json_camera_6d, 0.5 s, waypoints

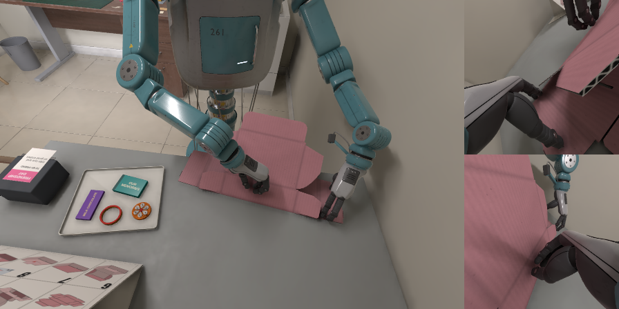R 59 95 638, -3 64 77, 97 21 -14, 8, tips 15 34 124, 21 56 124, 4 59 125. L 295 141 652, -5 65 76, 46 -66 60, 94, tips 15 8 124, 21 -101 126, 4 -102 125. Base. Camera 1333, 5 -63 -77
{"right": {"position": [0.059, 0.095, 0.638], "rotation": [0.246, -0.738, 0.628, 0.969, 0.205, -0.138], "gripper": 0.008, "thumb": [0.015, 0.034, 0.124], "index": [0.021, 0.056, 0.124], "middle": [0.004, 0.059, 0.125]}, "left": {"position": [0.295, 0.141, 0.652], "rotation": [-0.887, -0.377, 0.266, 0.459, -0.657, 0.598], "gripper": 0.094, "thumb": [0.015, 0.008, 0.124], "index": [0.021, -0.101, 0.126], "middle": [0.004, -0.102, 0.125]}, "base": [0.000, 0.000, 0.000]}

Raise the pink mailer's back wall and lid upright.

{"right": {"position": [0.055, 0.105, 0.657], "rotation": [0.242, -0.743, 0.624, 0.969, 0.219, -0.115], "gripper": 0.016, "thumb": [0.015, 0.034, 0.124], "index": [0.023, 0.072, 0.128], "middle": [0.004, 0.059, 0.126]}, "left": {"position": [0.295, 0.147, 0.667], "rotation": [-0.886, -0.383, 0.259, 0.460, -0.673, 0.579], "gripper": 0.079, "thumb": [0.016, -0.002, 0.126], "index": [0.021, -0.101, 0.126], "middle": [0.004, -0.094, 0.126]}, "base": [0.000, 0.000, 0.000]}
